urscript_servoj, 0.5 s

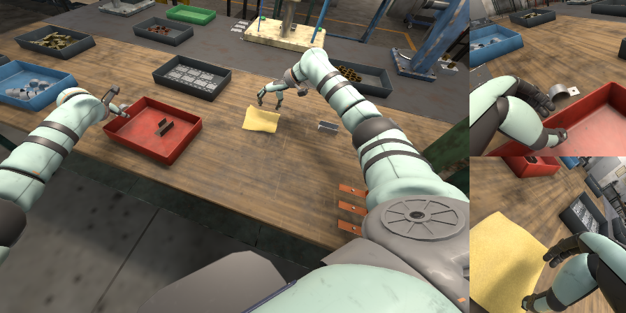R joints 48 59 -20 61 113 -86 -24, 593 -419 51, 0 0 -100, 71 71 0, 53, tips 12 7 105, 18 72 105, 4 72 105. L joints 71 22 -42 49 48 -59 99, 745 92 44, 26 -51 -82, -85 -53 6, 27, tips 13 -20 104, 17 -59 105, 4 -60 105. Torso joints 240. Camera 133 -35 495, 52 -29 -81, -42 -91 5
servoj([0.8456, 1.0268, -0.3423, 1.0666, 1.9786, -1.5019, -0.4150]) # right
rq_move(89) # right
set_thumb([0.012, 0.007, 0.105]) # right
set_index([0.018, 0.072, 0.105]) # right
set_middle([0.004, 0.072, 0.105]) # right
servoj([1.2333, 0.3896, -0.7312, 0.8556, 0.8418, -1.0295, 1.7276]) # left
rq_move(171) # left
set_thumb([0.013, -0.020, 0.104]) # left
set_index([0.017, -0.059, 0.105]) # left
set_middle([0.004, -0.060, 0.105]) # left
set_torso([0.240])

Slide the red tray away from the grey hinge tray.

servoj([0.8523, 1.0347, -0.3413, 1.0684, 1.9888, -1.5150, -0.4055]) # right
rq_move(88) # right
set_middle([0.003, 0.072, 0.105]) # right
servoj([1.2358, 0.3767, -0.7353, 0.8327, 0.8304, -1.0116, 1.7243]) # left
rq_move(194) # left
set_thumb([0.013, -0.024, 0.104]) # left
set_index([0.017, -0.055, 0.105]) # left
set_middle([0.004, -0.054, 0.105]) # left
